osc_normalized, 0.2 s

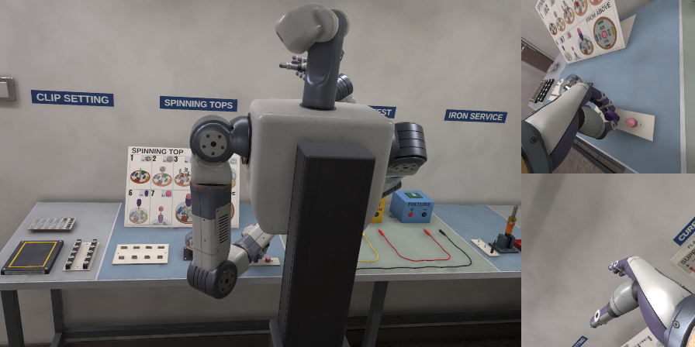R 570 -32 1430, 50 86 11, 86 -51 8, 96, tips 15 -12 123, 21 106 124, 4 106 125, -13 107 122, -28 104 102. L 366 56 839, 0 0 -100, -75 -66 0, 14, tips 15 -31 124, 24 -60 126, 6 -60 125, -10 -40 63, -21 -39 57. Base. Camera -884 260 1594, 92 -14 -35, -13 -99 8

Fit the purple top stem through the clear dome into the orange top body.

[0.000, 0.000, 0.000, 0.000, 0.000, 0.000, -1.00, 0.000, 0.000, 0.000, 0.000, 0.000, 0.000, 0.000, 0.000, 0.000, 0.000, 0.000, 0.000, 0.000, 0.000, 0.000, 0.000, 0.000, 0.000, 0.000, 0.000, 0.000, 0.99, 0.000, 0.000, 0.000, -0.001, 0.008, -0.006, 0.000, 0.000, 0.000, 0.000, 0.000, -0.006, 0.002, 0.000, -0.007, 0.000, 0.000, 0.000]
